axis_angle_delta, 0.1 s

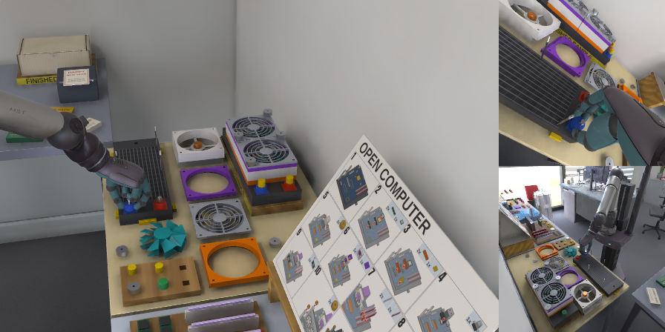R 460 83 49, -1 1 -100, 98 -19 -1, 17, tips 14 30 124, 25 62 126, 7 63 125, -10 41 57, -22 40 52. Base. Camera 246 -1001 848, 36 76 -54, 91 -41 2

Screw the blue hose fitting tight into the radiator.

position: 0.1 0.0 0.0; rotation: -0.02 -0.01 -1.00 23.6; gripper: 0.2; thumb: 0.5 1.1 -0.3; index: -0.2 -0.8 -0.2; middle: 0.0 -0.6 -0.2; ring: 0.0 0.2 -0.1; little: 0.0 0.1 -0.1
base: 0.0 0.0 0.0
